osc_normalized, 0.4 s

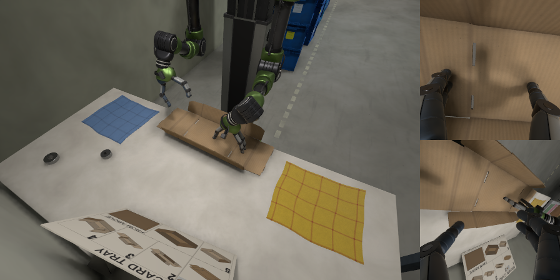R 436 -56 155, 14 61 -78, -52 72 46, 92, tips 0 -55 146, 12 54 147, -12 54 147. L 432 215 16, 1 0 -100, 5 -100 0, 126, tips 0 75 145, 12 -74 147, -12 -74 147. Base. Camera 947 469 693, -54 -37 -76, -55 83 -2

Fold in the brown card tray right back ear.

[0.061, -0.035, 0.022, 0.233, 0.096, -0.365, -0.53, 0.000, -0.016, 0.000, 0.000, 0.009, 0.000, 0.000, 0.008, 0.000, 0.000, 0.000, 0.000, 0.000, 0.000, 0.000, -0.86, 0.000, 0.000, 0.000, 0.000, 0.000, 0.000, 0.000, 0.000, 0.000, 0.000, 0.000, 0.000]
